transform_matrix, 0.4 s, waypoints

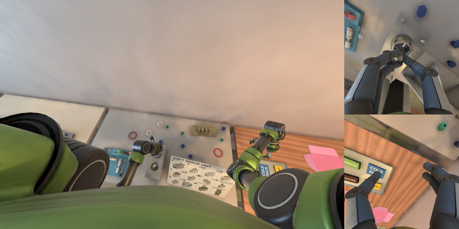R 395 -552 197, 0 0 -100, 87 50 0, 90, tips 0 -55 146, 12 53 147, -12 53 147. L 262 152 169, -1 7 -100, 46 -89 -6, 0, tips 0 9 145, 12 -11 147, -12 -4 145. Base. Camera 98 10 1022, 50 8 -86, 16 -99 0
right matrix: -0.499 0.867 0.002 0.395 0.867 0.499 0.004 -0.552 0.002 0.003 -1.000 0.197; gripper: 0.090; thumb: 0.000 -0.055 0.146; index: 0.012 0.053 0.147; middle: -0.012 0.053 0.147
left matrix: 0.887 0.461 -0.012 0.262 0.461 -0.885 0.066 0.152 0.020 -0.064 -0.998 0.169; gripper: 0.000; thumb: 0.000 0.009 0.145; index: 0.012 -0.011 0.147; middle: -0.012 -0.004 0.145
base: 0.000 0.000 0.000

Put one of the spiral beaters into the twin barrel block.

right matrix: -0.502 0.865 0.010 0.396 0.865 0.502 0.001 -0.552 -0.004 0.009 -1.000 0.197
left matrix: 0.893 0.450 -0.010 0.262 0.450 -0.891 0.066 0.152 0.021 -0.064 -0.998 0.119; thumb: 0.000 0.003 0.143; index: 0.012 -0.002 0.143; middle: -0.012 -0.003 0.144
